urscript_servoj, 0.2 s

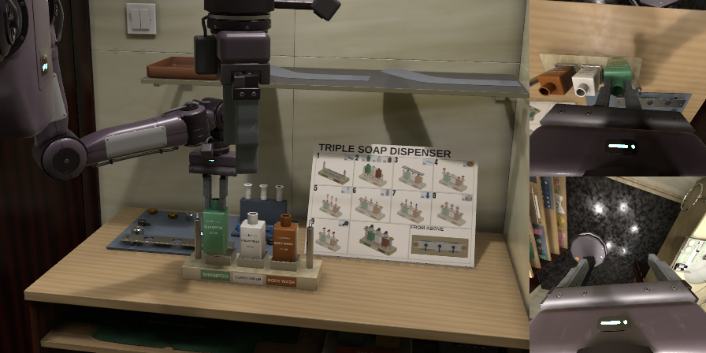R joints 0 135 -5 104 -71 42 109, 391 -470 536, 0 0 -100, 0 -100 0, 110. L joints 4 6 20 94 22 -102 26, 434 406 188, -1 -1 -100, -93 38 1, 23. Torso joints 927. Base. Camera 306 -1223 721, 14 95 -28, 99 -15 1
servoj([-0.0013, 2.3506, -0.0953, 1.8179, -1.2442, 0.7288, 1.9032]) # right
rq_move(0) # right
servoj([0.0759, 0.1032, 0.3487, 1.6446, 0.3898, -1.7775, 0.4462]) # left
rq_move(201) # left
set_torso([0.927])
set_base([0.000, 0.000, 0.0000])

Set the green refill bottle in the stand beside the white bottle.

servoj([0.0011, 2.3502, -0.0971, 1.8191, -1.2451, 0.7286, 1.9023]) # right
servoj([0.1355, 0.1202, 0.3967, 1.5616, 0.3578, -1.7460, 0.3908]) # left
rq_move(211) # left
set_base([0.000, 0.000, 0.0002])
